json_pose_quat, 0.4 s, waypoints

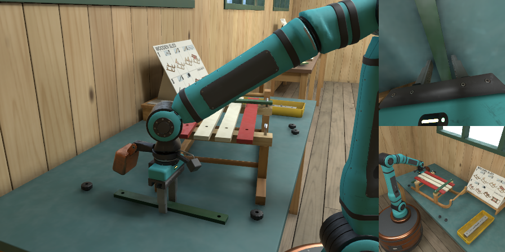R 538 117 14, 0 0 -100, 12 99 0, 46. Camera 275 813 482, 27 -91 -33, -96 -28 0
{"arm": {"position": [0.538, 0.117, 0.014], "rotation": [0.000, -0.059, -0.998, 0.001], "gripper": 0.046}}

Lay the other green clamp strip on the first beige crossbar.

{"arm": {"gripper": 0.000}}
